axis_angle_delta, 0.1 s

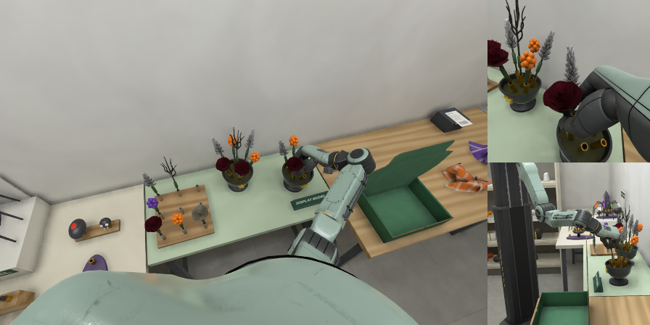R 650 157 185, -28 36 -89, 58 80 15, 0, tips 20 43 149, 22 69 150, 8 53 78, -14 51 70. Base. Head 33 53. Camera 92 40 936, 50 33 -80, 55 -84 0

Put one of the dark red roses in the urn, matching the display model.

position: 0.3 -0.1 -1.0; rotation: -0.58 -0.67 -0.46 0.1; gripper: 0.1; thumb: 0.1 0.6 -0.2; index: 0.0 -0.5 -0.1; middle: 0.0 -0.1 0.0; ring: 0.0 0.0 0.0
base: 0.0 0.0 0.0
